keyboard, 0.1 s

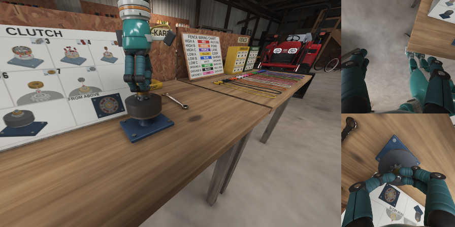R -70 97 298, 1 100 0, -11 0 -99, 9, tips 0 -15 129, 12 9 129, -12 14 131. L -489 -214 -111, 0 100 1, 70 0 72, 126, tips 0 75 145, 12 -74 147, -12 -74 147. Base. Head -46 30. Camera 213, 0 50 87, 100 0 0

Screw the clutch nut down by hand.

R> s1 e9 x9 index 0 -2 1 middle 0 -2 -1
